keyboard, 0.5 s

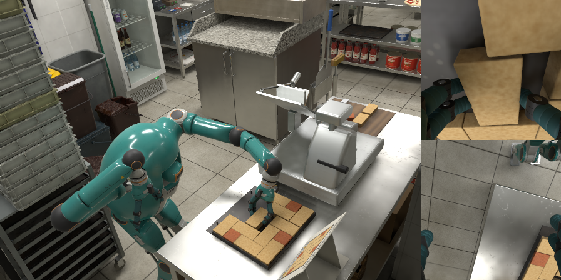R -334 929 956, 0 100 0, 41 0 91, 126, tips 0 -75 146, 12 74 147, -12 74 147. L 72 1160 1109, -31 92 -24, 60 0 -80, 50, tips 0 37 146, 12 -31 146, -12 -28 145. Base. Camera 1190, -6 56 83, 99 12 0

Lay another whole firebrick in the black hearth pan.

L> f1 z12 thumb 0 35 8 index 0 -29 7 middle 0 -29 8
